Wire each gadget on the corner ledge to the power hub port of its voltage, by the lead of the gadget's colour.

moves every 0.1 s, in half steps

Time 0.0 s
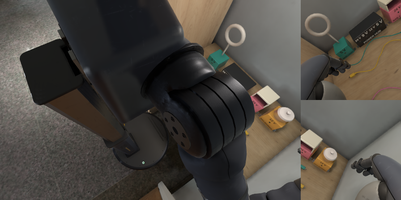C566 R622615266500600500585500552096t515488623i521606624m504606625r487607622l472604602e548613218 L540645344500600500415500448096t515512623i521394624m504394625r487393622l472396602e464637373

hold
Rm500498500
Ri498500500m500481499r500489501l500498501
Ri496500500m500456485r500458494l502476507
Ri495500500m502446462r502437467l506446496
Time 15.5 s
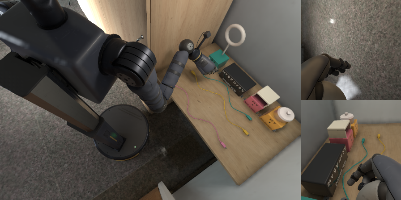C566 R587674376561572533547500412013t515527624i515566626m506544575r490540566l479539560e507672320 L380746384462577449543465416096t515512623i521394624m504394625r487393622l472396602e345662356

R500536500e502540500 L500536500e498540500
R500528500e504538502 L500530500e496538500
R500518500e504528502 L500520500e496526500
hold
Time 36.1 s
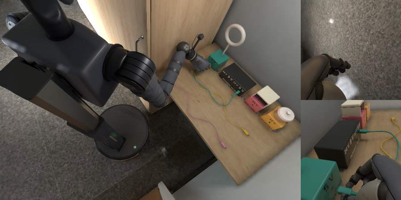C566 R588691393559572536552500415003t516534624i516559626m507545563r490543556l478542551e510679329 L380753384462577449543465416096t515512623i521394624m504394625r487393622l472396602e344670356

R502500502500500504500
R506498502498500510500e518494506
R508498502496500512500t500507498l501500501
R508498504i501492497r500499500
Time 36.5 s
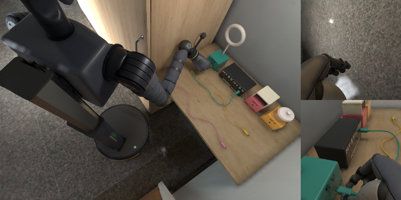C566 R589690393555576535552501415003t516534624i516559626m507545563r489543556l478542551e512678330 L380753384462577449543465416096t515512623i521394624m504394625r487393622l472396602e344670356

R506500504498500504500t500506498m500500501
R506498504r500499501
R506498502t501508498
R506500502
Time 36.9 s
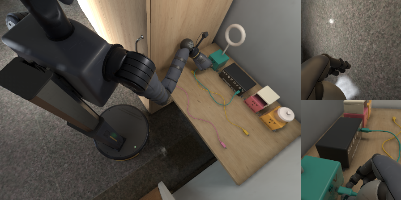C566 R590690394554577534552502415003t516534624i516558625m507545564r490542557l478542551e513677332 L380753384462577449543465416096t515512623i521394624m504394625r487393622l472396602e344670356

Ri501492498r500501499
Rt502510497i502490497m500500499
R502500502t503512496i502488496
Rt503514496i503486495r500500499l500500499
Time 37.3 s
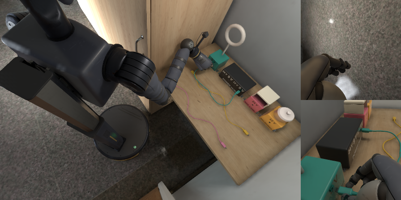C566 R591690394554577534552502415002t515535624i516559626m507545563r490543557l479542552e514677332 L380753384462577449543465416096t515512623i521394624m504394625r487393622l472396602e344670356

Rt503515495i503484494
Rt503517494i503482493
R504502504t503517494i502481493
R504502506
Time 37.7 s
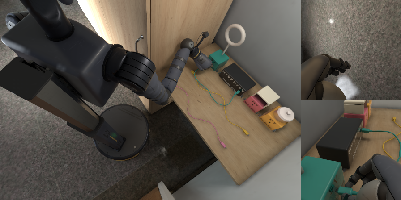C566 R591690394554577534552502415002t515535624i516558626m507545563r490543556l478542551e514677332 L380753384462577449543465416096t515512623i521394624m504394625r487393622l472396602e344670356

R504502506
R506504508i503482493
Rt504516494i503483493
R506504510t504515495
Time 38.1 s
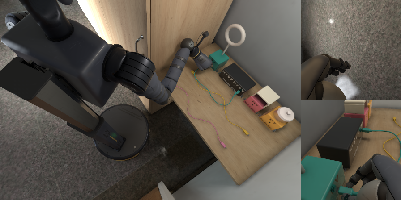C566 R591690394554577534552502414001t515535624i516559626m507545563r490543556l478542551e514677333 L380753384462577449543466416096t515512623i521394624m504394625r487393622l472396602e344670356

R508504510i503484494
R508502512t504516495i503482493
R510502512t505517494i504480492
R510504514
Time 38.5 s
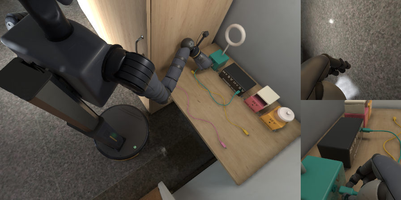C566 R591690395554577534552501414001t515536624i516559626m507545563r490543556l478542551e514676334 L380753384462577449543466416096t515512623i521394624m504394625r487393622l472396602e344670356

Ri503480492
hold
R508504512
hold
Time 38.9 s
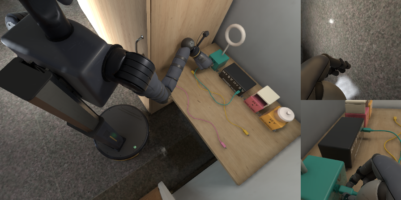C566 R592691395554577534551501414001t516536624i516559626m507545563r490543556l478542551e514676334 L380753384462577449543466416096t515512623i521394624m504394625r487393622l472396602e344670356

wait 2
R508504510
hold
R510504512
hold
